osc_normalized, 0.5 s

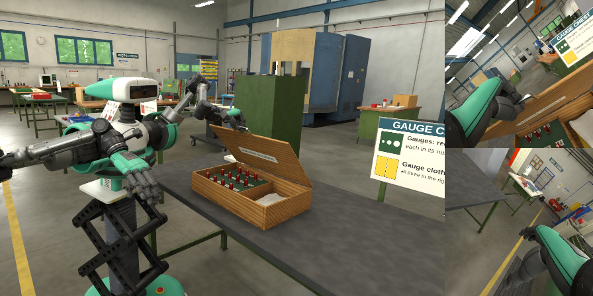R 443 -314 244, 17 -2 -99, 98 -9 17, 96, tips 15 -12 123, 21 106 124, 4 106 125, -13 107 121, -28 104 102. L 479 252 352, 23 55 -80, -31 -74 -60, 0, tips 16 -44 123, 20 -52 124, 4 -46 124, -12 -48 121, -27 -58 109. Base. Camera 978 -843 573, -46 85 -25, 88 48 3

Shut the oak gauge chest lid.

[0.000, 0.000, 0.000, 0.000, 0.000, 0.000, -1.00, 0.000, 0.000, 0.000, 0.000, 0.000, 0.000, 0.000, 0.000, 0.000, 0.000, 0.000, 0.000, 0.000, 0.000, 0.000, -0.075, -0.176, -0.197, 0.034, -0.023, 0.011, 1.00, 0.000, 0.000, 0.000, 0.000, 0.000, 0.000, 0.000, 0.000, 0.000, 0.000, 0.000, 0.000, 0.000, 0.000, 0.000, 0.000, 0.000, 0.000]
